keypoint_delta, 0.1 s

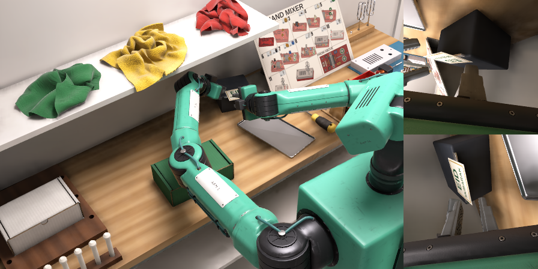R 50 1120 1446, -40 49 77, 13 87 -48, 26. L 0 1113 1506, 51 58 64, -78 -1 63, 0. Base. Camera 1211, -4 66 75, 100 6 0

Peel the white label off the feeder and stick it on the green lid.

R486510504499490504499492508 L499504500497500502504500496 B500500500
